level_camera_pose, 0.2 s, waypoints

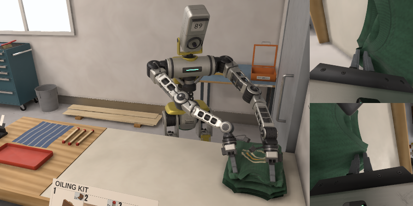R 351 837 1069, 9 77 -63, -31 -58 -76, 12. L 506 844 1006, -6 80 -59, 30 58 76, 12. Base. Camera 1729, -2 40 92, 100 4 0
R588709517509577437469442424012 L627711501494580441530558576012 B500500500

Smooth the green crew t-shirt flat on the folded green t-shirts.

R588710517509577437469442424012 L627712502494581441530558576012
